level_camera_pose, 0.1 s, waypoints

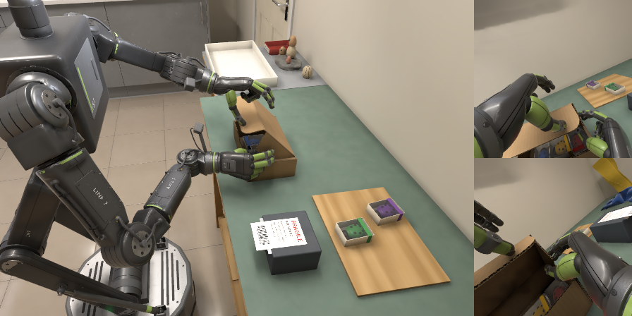R 82 576 715, 82 18 54, 57 -29 -77, 17, tips 15 31 124, 24 63 125, 6 62 125, -10 40 63, -22 40 57. L 52 467 758, 56 79 -26, -83 55 -13, 76, tips 15 -1 124, 23 -92 125, 7 -92 125, -10 -40 66, -22 -39 60. Base. Camera 1516, 0 64 77, 100 0 0
R521644429582518554557471423017t500500500i500500500m500500500r500500500l500500500 L513617439556579474417555487076t500500500i500500500m500500500r500500500l500500500 B500500500

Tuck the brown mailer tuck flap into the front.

R518644428583518554556471423017t500499500i500499500r500500501l500500501 L513617440556579474417555487077t500501500r500500499
